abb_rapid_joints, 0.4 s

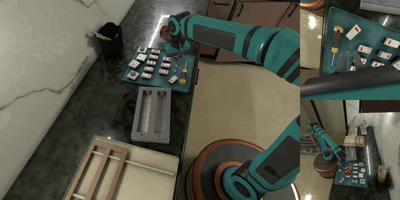R joints 53 3 102 0 74 19, 437 -498 86, 0 0 -100, 95 31 0, 22. Base. Camera 513 157 692, 6 -57 -82, -100 -6 -3
MoveAbsJ [53.0,3.5,102.1,0.2,74.4,18.8], vmax, fine, tool0;
g_MoveTo 22.0;
Set_base [0.0,0.0,0.0];

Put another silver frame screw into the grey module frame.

MoveAbsJ [54.4,4.6,102.4,0.0,73.1,10.1], vmax, fine, tool0;
Set_base [-0.1,-0.1,0.0];
